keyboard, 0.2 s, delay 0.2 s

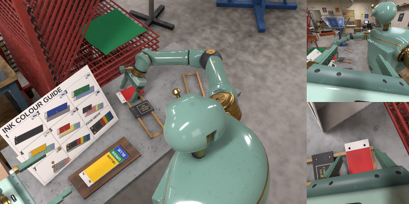R -119 1174 930, -43 87 -26, -52 0 86, 90. L -255 763 335, 74 7 67, 64 23 -73, 110. Base. Camera 1201, 0 80 60, 100 0 0

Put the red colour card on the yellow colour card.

R> d1 x40
